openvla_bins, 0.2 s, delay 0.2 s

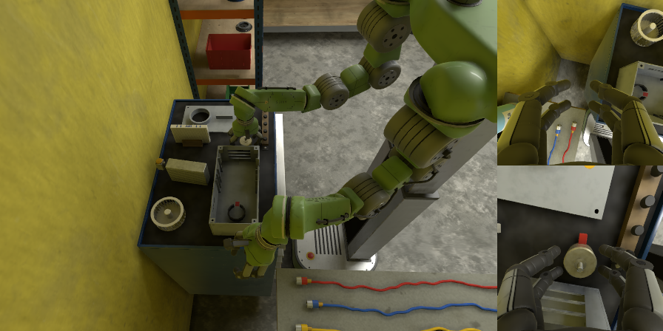R -11 -94 1130, 0 43 90, 98 -16 8, 58, tips 18 -37 146, 18 37 147, -18 37 147, -18 -37 146. L -15 240 732, -37 57 74, -17 -82 55, 28, tips 18 22 147, 18 -22 147, -18 -22 147, -18 22 147. Base. Camera 926, -3 -55 -83

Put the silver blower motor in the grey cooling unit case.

128 128 128 128 128 128 78 128 129 127 128 126 127 128 126 127 128 129 127 128 128 128 128 128 128 57 128 128 128 128 128 128 128 128 128 128 128 128 128 128 128
